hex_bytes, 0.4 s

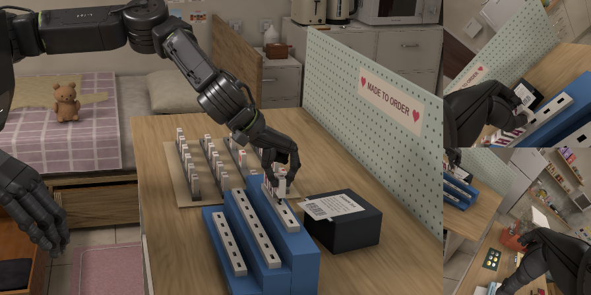R -217 324 530, 0 100 0, 99 0 -10, 81, tips 13 -10 103, 18 89 104, 3 90 105, -11 90 102, -24 88 86. L 118 471 978, 10 99 3, -96 10 -24, 10, tips 13 -26 105, 20 -47 106, 5 -49 105, -8 -36 47, -18 -35 43. Base. Camera 627, 0 38 92, 100 -1 0

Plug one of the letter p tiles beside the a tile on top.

7FC8008028008008000008008008008008008008008008008008008008008008007FC80684D800800800FFF8008008007FF80D7FE800800800800800800800800800800800800
